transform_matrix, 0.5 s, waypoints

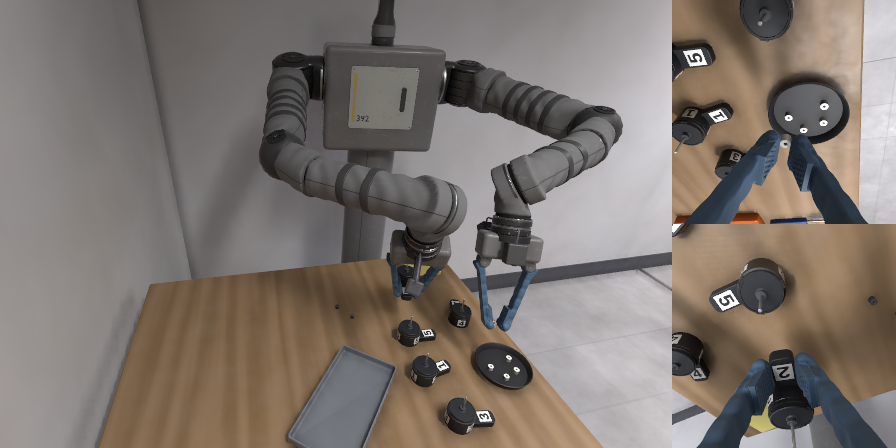R 538 6 86, -35 6 -93, -16 -99 0, 21. L 643 143 96, 36 -7 -93, 20 98 0, 9. Camera 1105 -197 560, -87 8 -49, 6 100 4
right matrix: 0.923 -0.162 -0.350 0.538 -0.151 -0.987 0.059 0.006 -0.355 -0.001 -0.935 0.086; gripper: 0.021
left matrix: -0.913 0.200 0.356 0.643 0.187 0.980 -0.073 0.143 -0.364 0.000 -0.932 0.096; gripper: 0.009

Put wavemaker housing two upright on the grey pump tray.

right matrix: 0.716 -0.639 -0.280 0.590 -0.597 -0.769 0.228 -0.015 -0.361 0.004 -0.932 0.102; gripper: 0.000
left matrix: -0.829 0.464 0.312 0.563 0.433 0.886 -0.166 0.012 -0.354 -0.002 -0.935 0.185; gripper: 0.007
